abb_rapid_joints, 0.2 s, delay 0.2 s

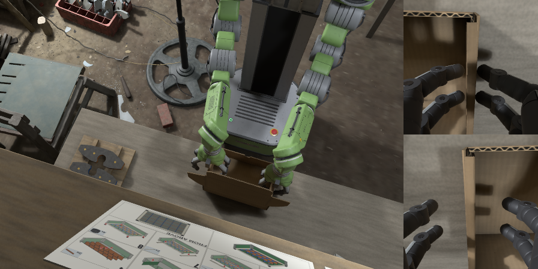R joints -11 25 59 26 45 -129 -33, 647 -94 55, 12 1 -99, 0 100 1, 75, tips 18 -46 146, 18 45 147, -18 45 146, -18 -45 147. L joints -6 23 63 24 44 -127 -39, 648 141 53, 13 1 -99, 1 100 1, 14, tips 18 15 145, 18 -15 144, -18 -15 144, -18 14 145. Torso joints 636. Base. Camera 1055 28 1400, -36 -13 -92, -31 95 -2
T_ROB_R: MoveAbsJ [-10.8,25.0,58.9,25.8,45.1,-128.7,-33.3], vmax, fine, tool0;
T_ROB_R: g_MoveTo 74.7;
T_ROB_R: Set_thumb [18.2,-45.8,146.2];
T_ROB_R: Set_index [18.4,44.9,146.7];
T_ROB_R: Set_middle [-18.4,45.5,146.4];
T_ROB_R: Set_ring [-18.4,-44.6,146.7];
T_ROB_L: MoveAbsJ [-6.2,22.6,62.9,23.6,44.0,-127.1,-39.4], vmax, fine, tool0;
T_ROB_L: g_MoveTo 13.9;
T_ROB_L: Set_thumb [18.4,14.5,144.5];
T_ROB_L: Set_index [18.4,-15.4,143.8];
T_ROB_L: Set_middle [-18.4,-14.8,144.4];
T_ROB_L: Set_ring [-18.4,14.1,144.5];
Set_torso [636.1];
Set_base [0.0,0.0,0.0];

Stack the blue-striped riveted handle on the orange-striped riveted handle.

T_ROB_R: MoveAbsJ [-9.1,5.2,81.7,33.8,48.4,-132.6,-16.5], vmax, fine, tool0;
T_ROB_R: g_MoveTo 75.9;
T_ROB_R: Set_thumb [18.2,-46.1,146.1];
T_ROB_R: Set_index [18.4,45.9,146.6];
T_ROB_R: Set_middle [-18.4,46.2,146.2];
T_ROB_R: Set_ring [-18.4,-45.5,146.6];
T_ROB_L: MoveAbsJ [-6.2,-0.3,85.4,35.9,47.2,-132.1,-35.7], vmax, fine, tool0;
T_ROB_L: g_MoveTo 34.5;
T_ROB_L: Set_thumb [18.4,24.9,146.1];
T_ROB_L: Set_index [18.4,-25.1,145.8];
T_ROB_L: Set_middle [-18.4,-25.6,146.6];
T_ROB_L: Set_ring [-18.4,25.1,146.7];
Set_base [-0.1,0.0,0.0];
